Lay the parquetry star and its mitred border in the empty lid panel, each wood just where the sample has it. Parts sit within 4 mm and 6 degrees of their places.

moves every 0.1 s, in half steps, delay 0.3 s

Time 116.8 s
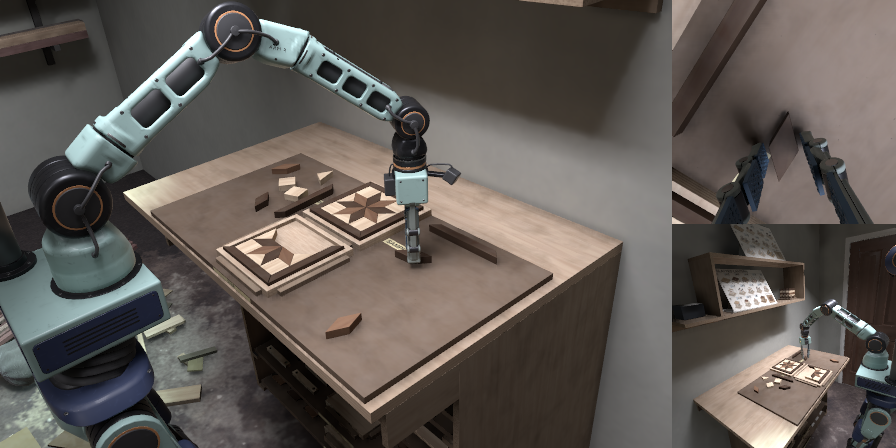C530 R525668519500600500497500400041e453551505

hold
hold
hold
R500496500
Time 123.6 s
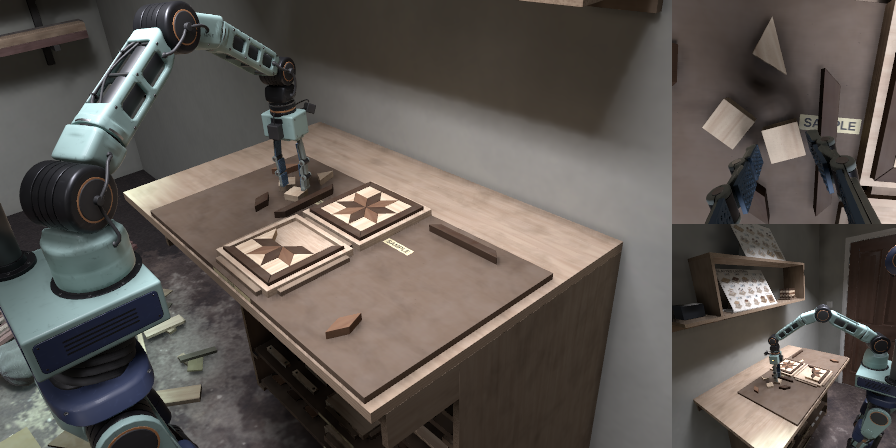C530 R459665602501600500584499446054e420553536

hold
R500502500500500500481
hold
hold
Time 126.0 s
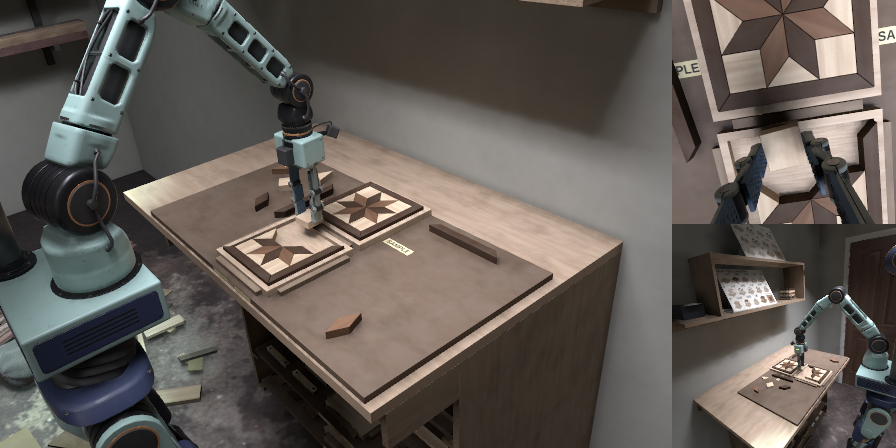C530 R471659548500600500567500426043e423528509

R504504486
hold
hold
hold
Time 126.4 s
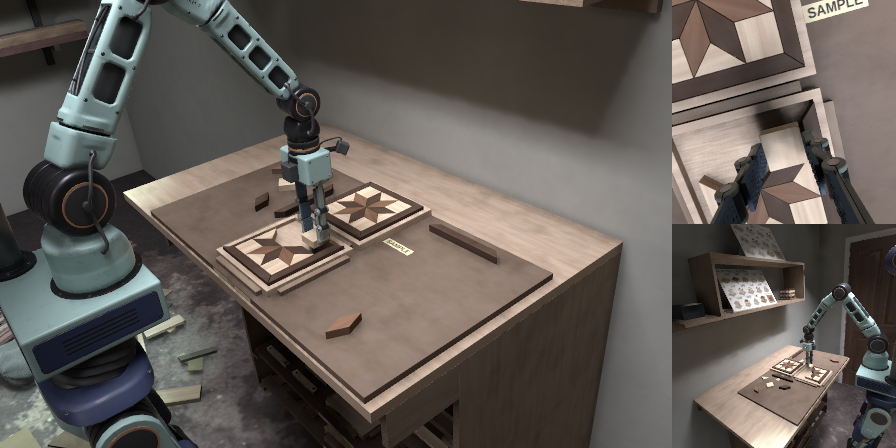C530 R474660532500600500560500420043e425525503

hold
R500504500502500499500
R500508500
R500510500
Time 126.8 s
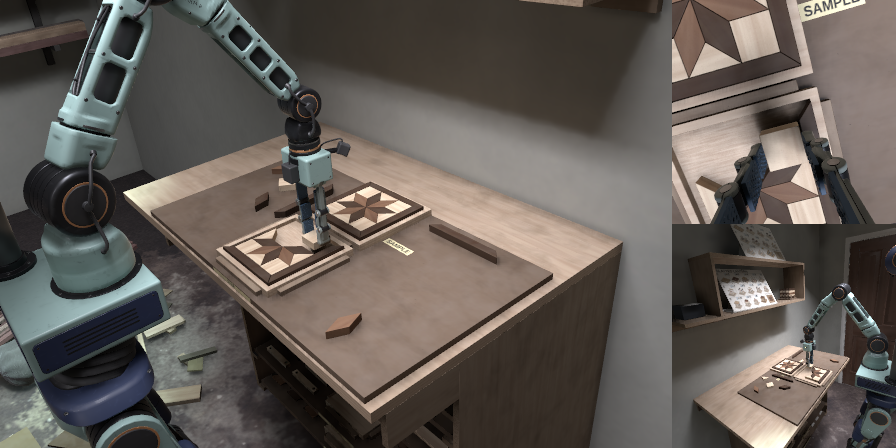C530 R475661532500600499560500420043e425525503

R501510502
R500510500
R501510497
R500508496
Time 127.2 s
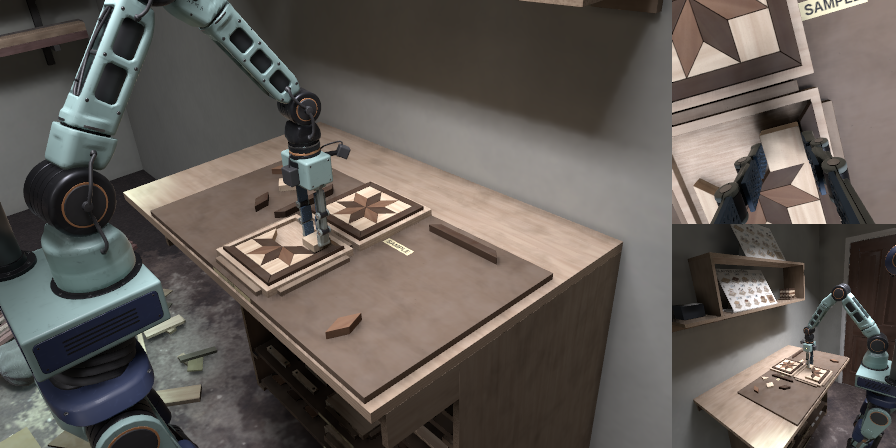C530 R475662532500600500560500420043e426525503

R501508497
R499506498
hold
hold
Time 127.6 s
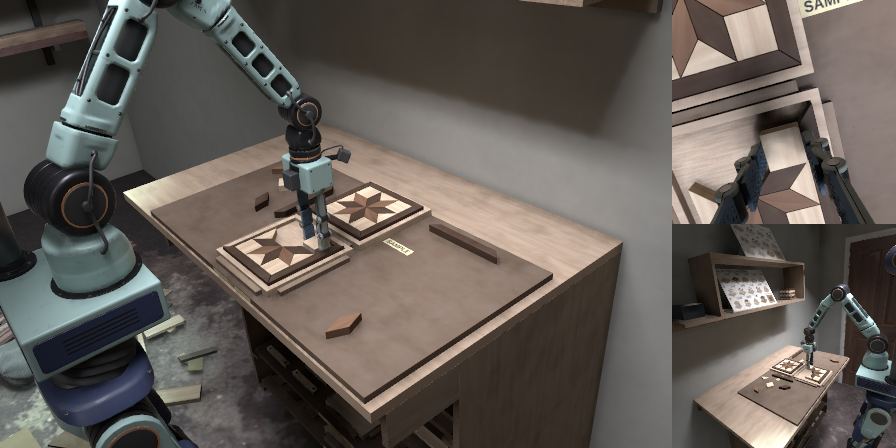C530 R475664531500600500560500420043e427526503

R500498500500500500510
R500500500500500500506
hold
R500500500
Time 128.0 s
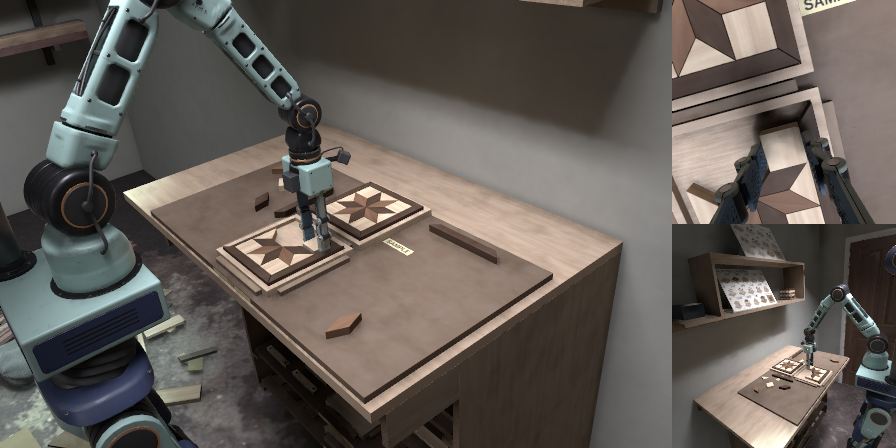C530 R474665531500600500560500420043e428527504

hold
hold
hold
hold
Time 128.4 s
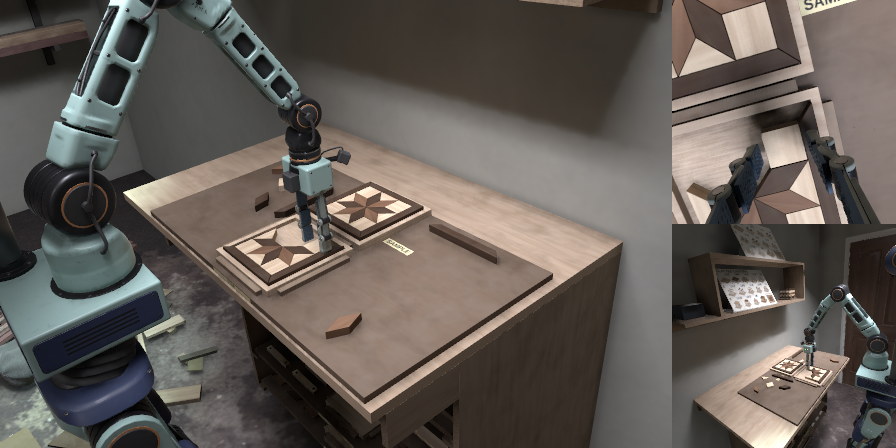C530 R474665531500600500560500420053e427527504

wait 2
R500494500
R500486496
R501482477500504500500
R503482452500508500492
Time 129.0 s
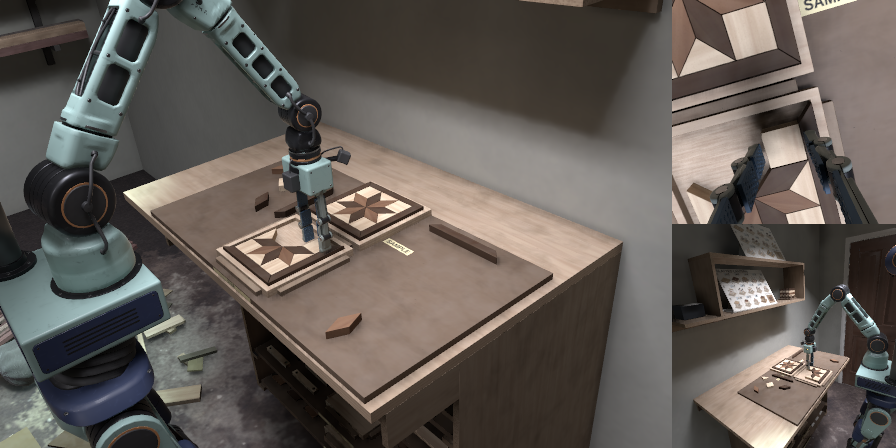C530 R475665531500600500560500420049e427527504

R503488420500512500500
R505494394500516500500
R506498380500520500500
R507498377498520501500
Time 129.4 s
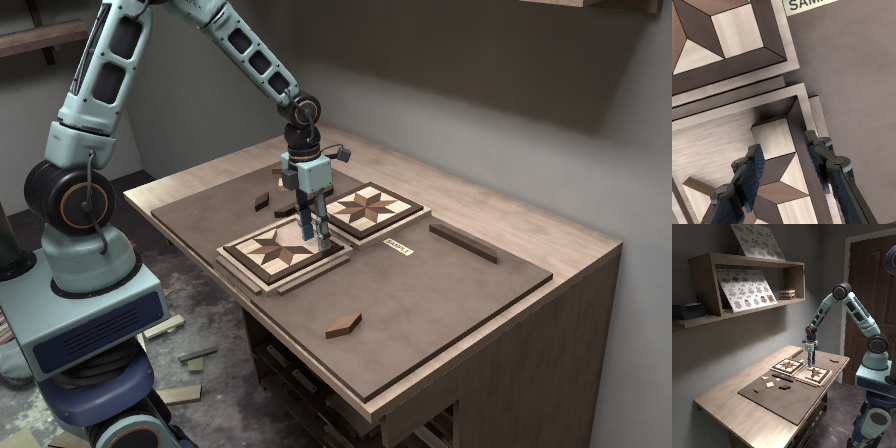C530 R475661526500600500558500418046e426524500

R507500377498520501500
R505500378498520501500e507492459
R505500378498520501500e508494461
R506500375500520500500
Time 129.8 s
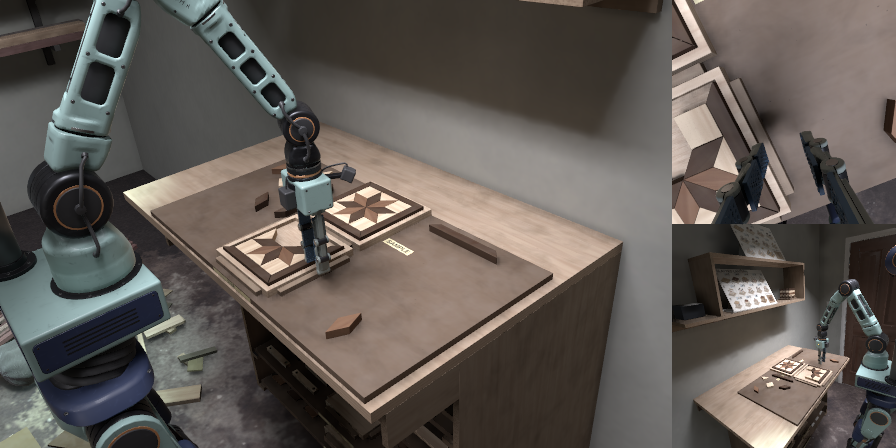C530 R476661501500600500546500411041e426520489

R505502382499520498500
R505502399497516499500
R502500435498510501500
R503500464498506501500
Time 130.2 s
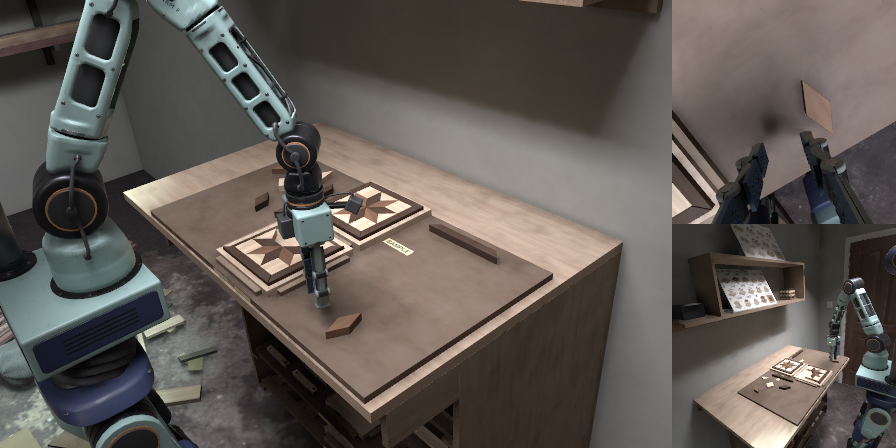C530 R477661478500600500533500406041e428518478

R501500486
hold
hold
hold
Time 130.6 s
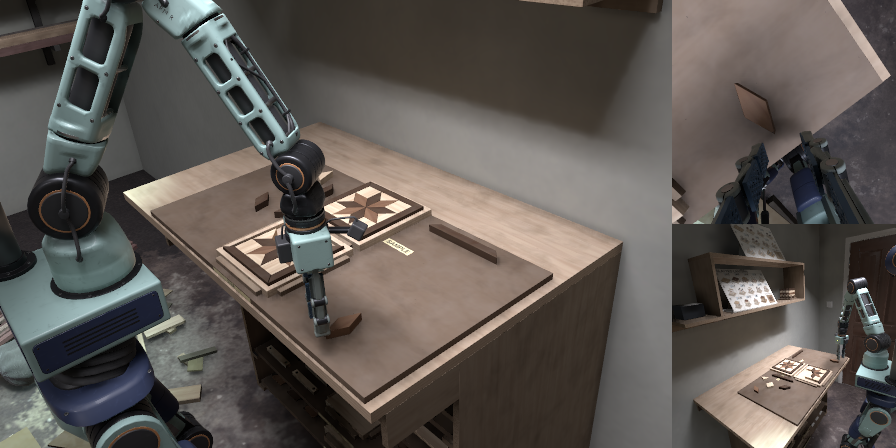C530 R478661459500600501523501403041e430519472

B501500500
B510501500
B524503500
B534504500
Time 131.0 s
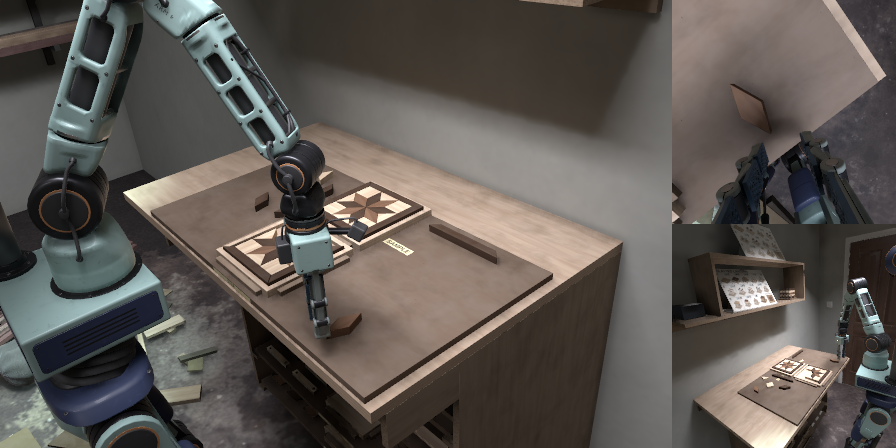C530 R478661458500600500523500403041e430519472

B534504500
B522503500
hold
hold
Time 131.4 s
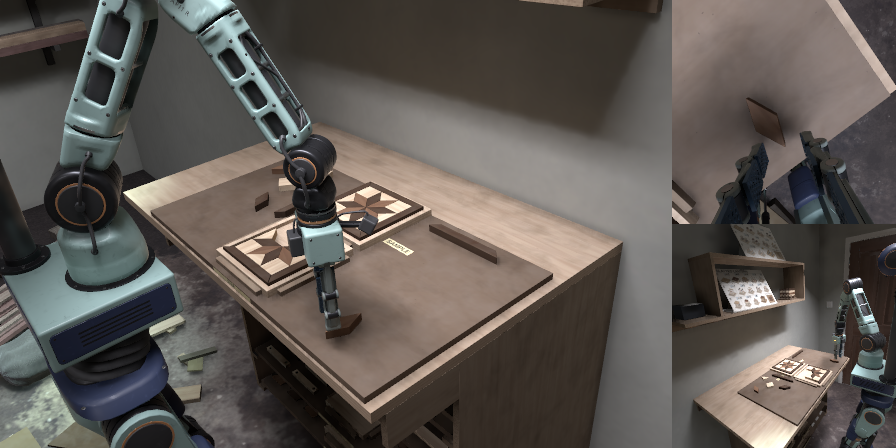C530 R484661464500600500523500403041e437519478

hold
hold
hold
hold
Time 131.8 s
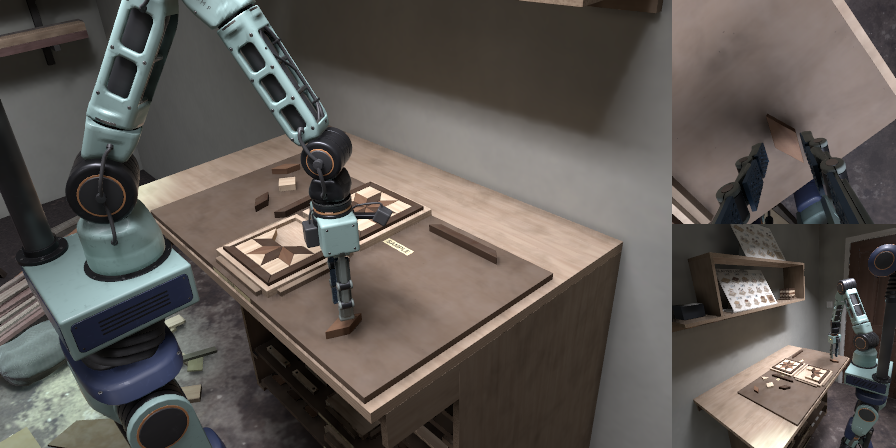C530 R488661468500600499523499403041e441519482

R500512500
R500526500
R497532499500502500500
R499528498
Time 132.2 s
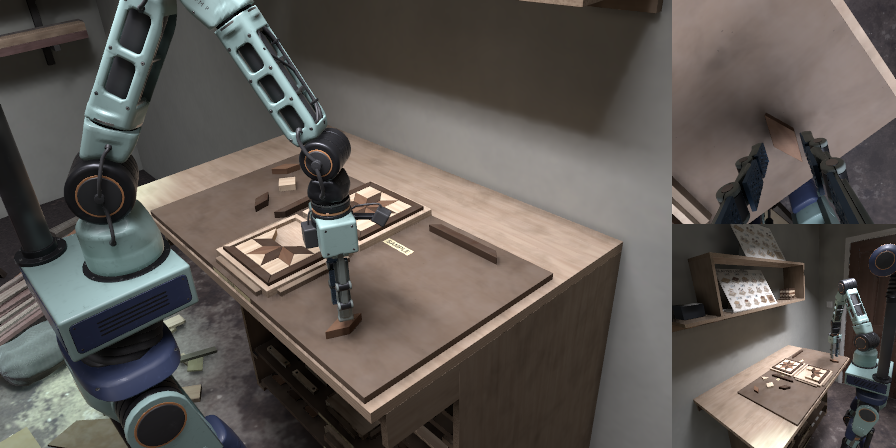C530 R488661468500600500523500403041e440519482

R500520500
R500512500
hold
R500502500500500500481
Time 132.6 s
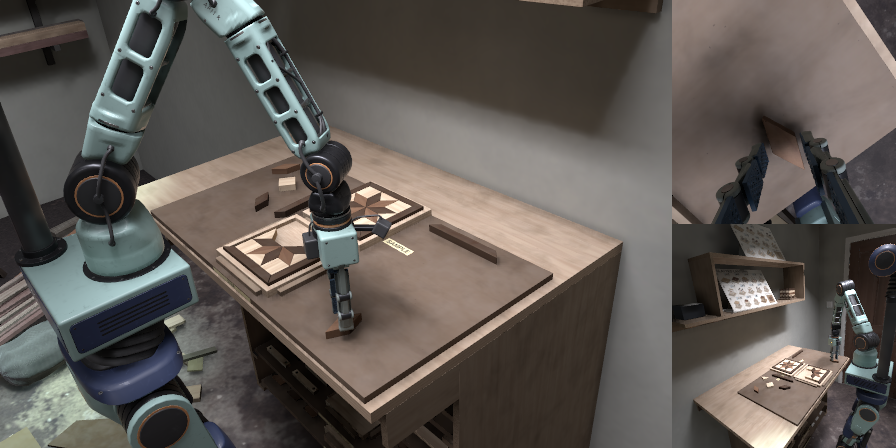C530 R488667468500600500522500402041e445521482

hold
hold
hold
hold
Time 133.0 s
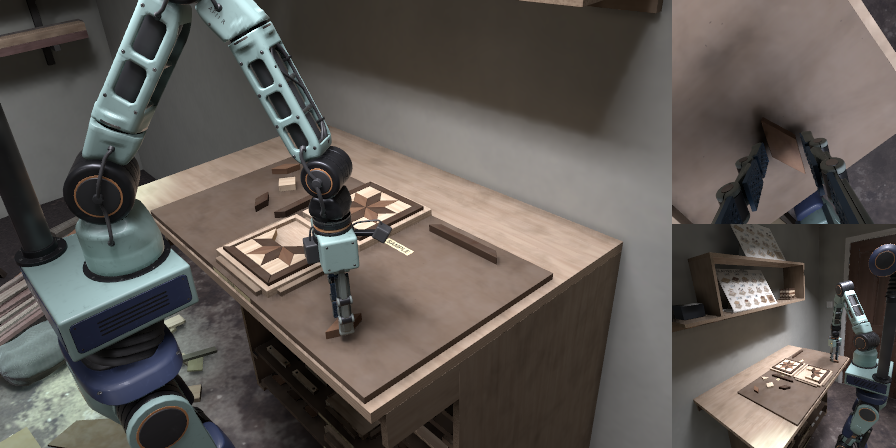C530 R488668468500600500522500402041e447522482

hold
R500498500
R500484500500500500490
R498470501
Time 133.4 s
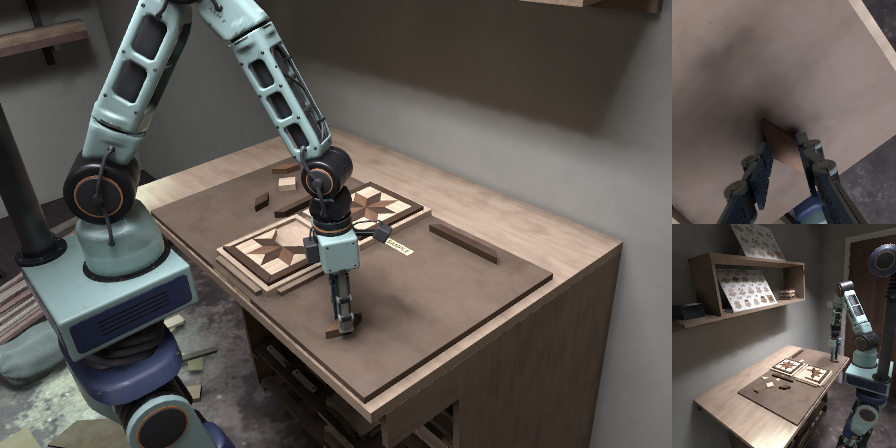C530 R488668468500600499522499402030e447522482

R495462512500502500500
R491462528500504500500
R481474561500508500500
R471486592500514500500
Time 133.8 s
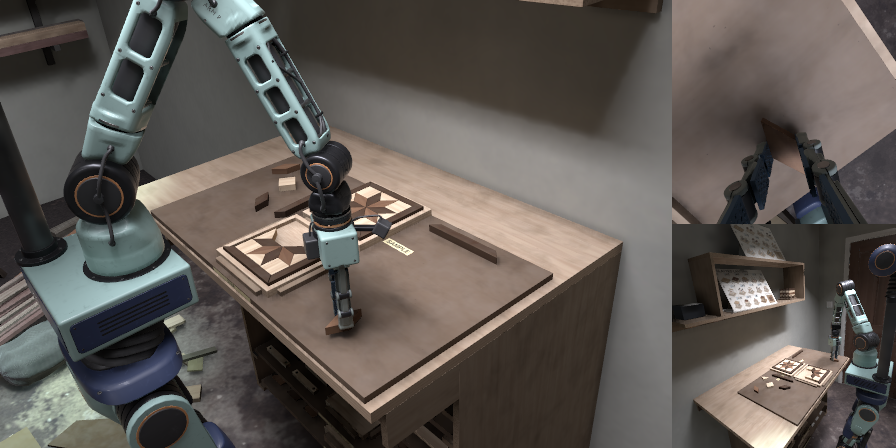C530 R488666468500600500522500402030e444521482

R465494614498516501500
R461498623501518502500
R459500624501518502500
R460500626503520501500
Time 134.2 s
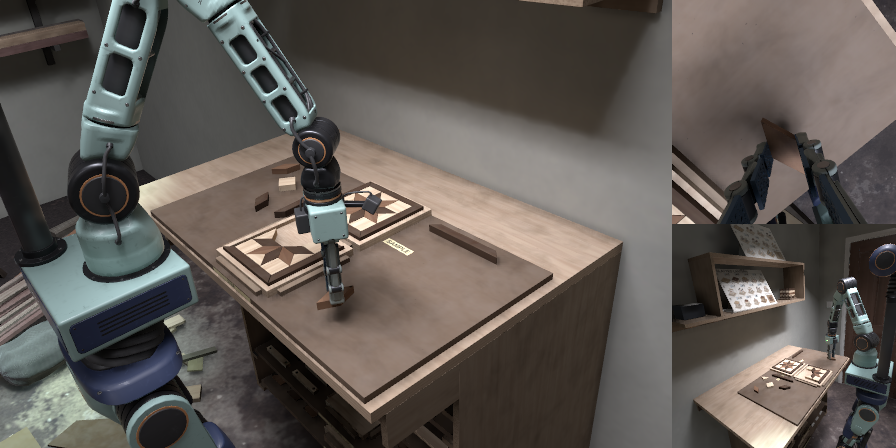C530 R484659480501600499516499401030e435517487

R460502626502520499500
R461504623502518499500
R463506617502518499500
R468506603503516501500
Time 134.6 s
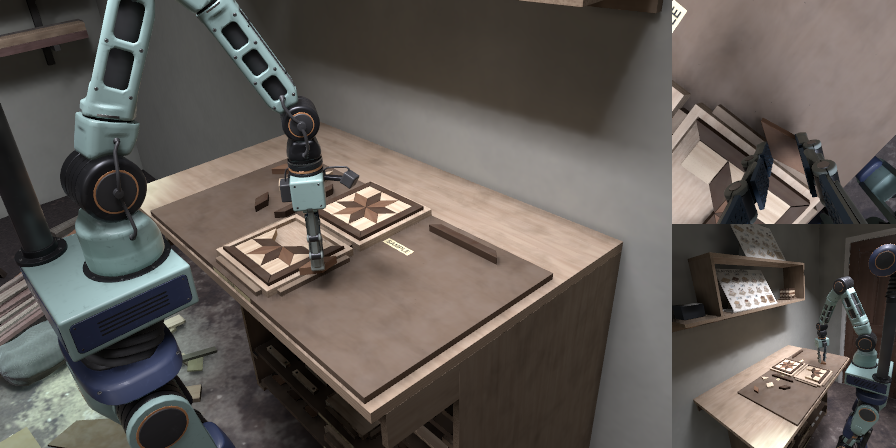C530 R475659507500600499502499400030e428516499

R477504570503510501500
R489502538503506501500
R496502514
hold
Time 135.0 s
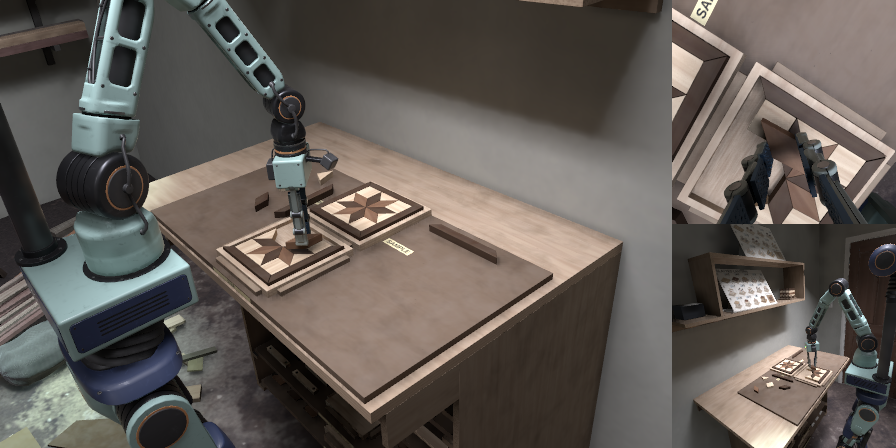C530 R467660532500600499489499401030e422518510

R500500500
hold
hold
R502504499
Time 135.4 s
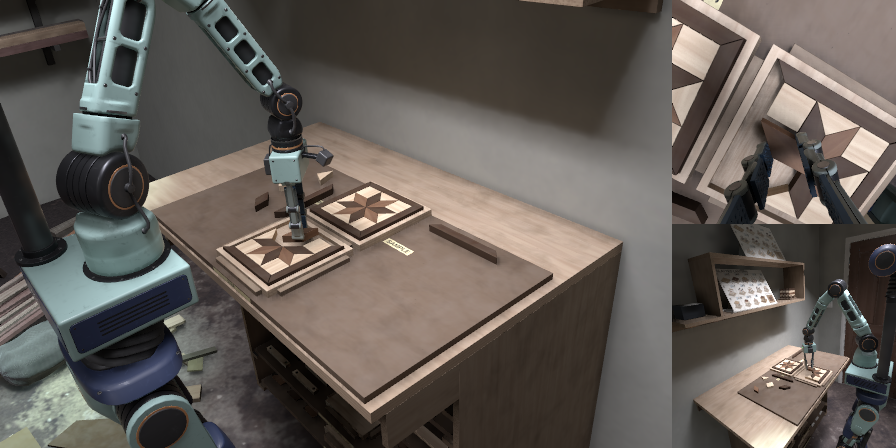C530 R466661537500600500486500401030e422519512

R502508499
R502510499
R500510500
R499510498
R500510496
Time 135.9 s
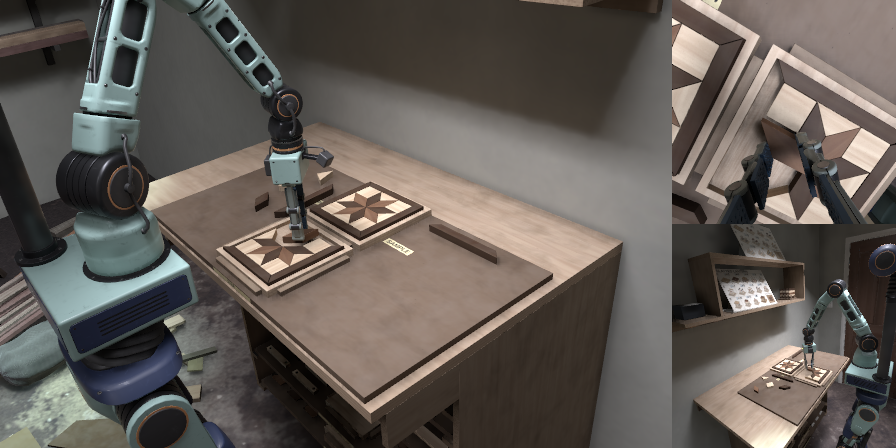C530 R466661537500600500486500401030e422519513

R500510496
R498508497
hold
R499502498
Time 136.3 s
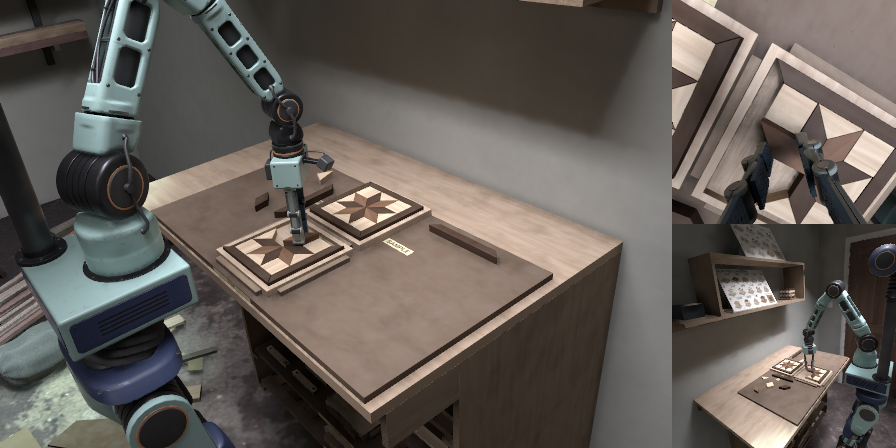C530 R466664537500600500486500401030e424520514

hold
R500500500500500500510
R500500500500500500506
hold
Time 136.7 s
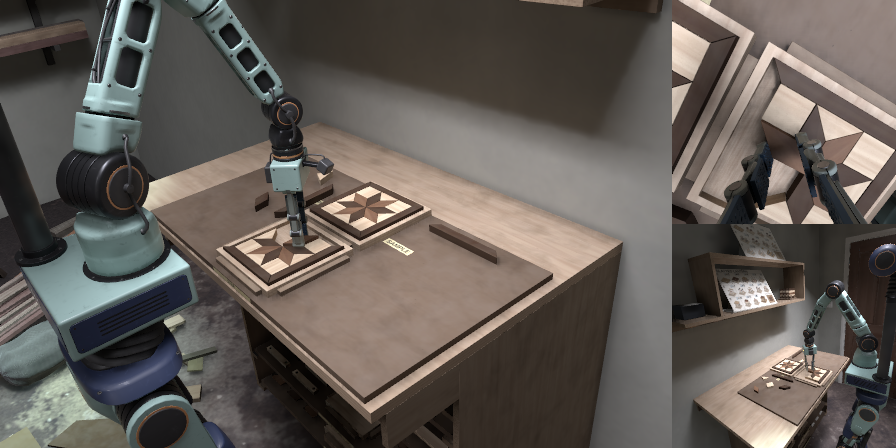C530 R466665536500600500486500401030e424521514

hold
hold
hold
R501492502
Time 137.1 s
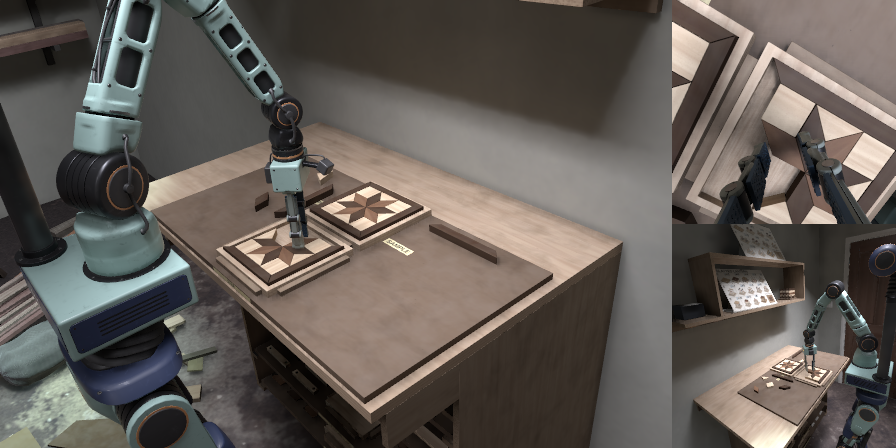C530 R466665536500600500486500401036e424521514

R500486504
R496482521
R492484543498502501505
R489488575
R485494600500502500500
R481498614
